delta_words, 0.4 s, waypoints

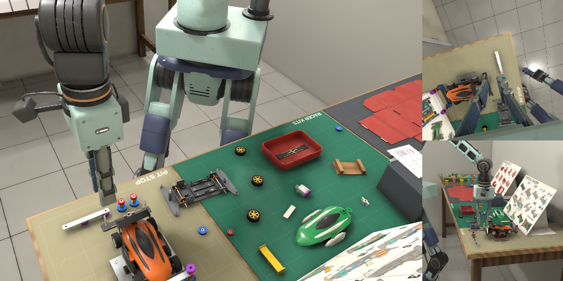R -149 463 422, 0 100 -1, -52 1 85, 25. Base. Camera 576, 4 64 77, 100 -6 0

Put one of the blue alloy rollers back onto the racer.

R right 10 down 33 away 45 tipaway 0
